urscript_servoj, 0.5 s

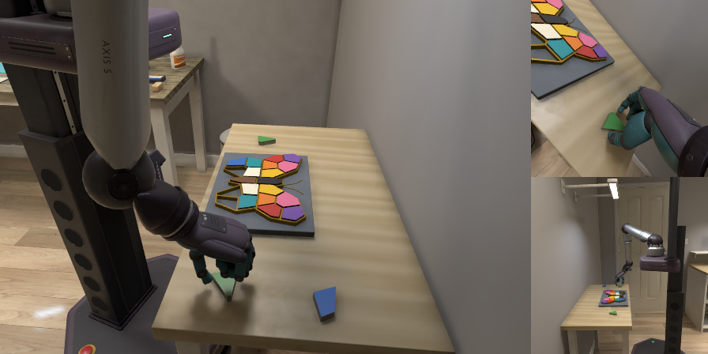R joints 35 71 -11 100 -86 -46 17, 423 -195 29, 0 0 -100, 81 58 0, 27, tips 15 18 124, 15 75 125, 6 44 74, -10 40 66, -21 39 60. Torso joints 846. Base. Camera 614 -515 444, -31 78 -54, 93 38 2
servoj([0.6057, 1.2373, -0.1930, 1.7435, -1.4986, -0.7979, 0.2978])
rq_move(184)
set_thumb([0.015, 0.018, 0.124])
set_index([0.015, 0.075, 0.125])
set_middle([0.006, 0.044, 0.074])
set_ring([-0.010, 0.040, 0.066])
set_little([-0.021, 0.039, 0.060])
set_torso([0.846])
set_base([0.000, 0.000, 0.0000])

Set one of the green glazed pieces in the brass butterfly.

servoj([0.6095, 1.2656, -0.1882, 1.7241, -1.4855, -0.7953, 0.2828])
rq_move(211)
set_thumb([0.015, 0.025, 0.125])
set_index([0.015, 0.068, 0.125])
set_middle([0.006, 0.043, 0.074])
set_ring([-0.010, 0.040, 0.065])
